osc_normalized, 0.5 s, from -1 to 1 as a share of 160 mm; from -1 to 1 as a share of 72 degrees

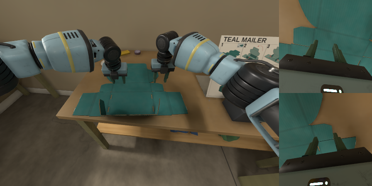R 669 -114 56, 0 0 -100, 4 -100 0, 48. L 658 115 57, 24 0 -97, 1 -100 0, 48. Base. Head 0 48. Camera 226 0 438, 67 0 -74, 0 -100 0

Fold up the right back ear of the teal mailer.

[-0.020, -0.077, -0.263, 0.007, 0.000, -0.007, 0.12, -0.005, -0.037, -0.263, 0.000, -0.001, 0.011, 0.14, 0.000, 0.000, 0.000, 0.000, 0.000]
